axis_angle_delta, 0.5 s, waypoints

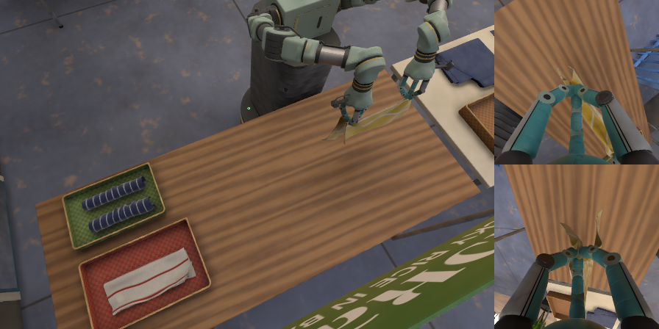R 613 -125 322, 25 -1 -97, -82 53 -21, 4, tips 0 -7 148, 10 7 147, -8 7 147. L 614 131 321, 35 0 -94, 94 -1 35, 0, tips 0 3 147, 3 -7 147, -8 -4 143. Base. Camera 933 -688 1203, -34 16 -93, 42 91 1

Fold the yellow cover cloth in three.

right position: 0.0 0.1 0.0; rotation: -0.01 0.28 0.96 0.1; gripper: 1.4; thumb: 0.0 2.0 -1.2; index: -2.3 -1.4 -1.6; middle: 2.2 -1.5 -1.7
left position: 0.0 0.2 0.0; gripper: 1.4; thumb: 0.0 -1.9 -1.2; index: -2.1 1.8 -1.8; middle: 1.5 0.9 -1.0
base: 0.0 -0.3 0.0
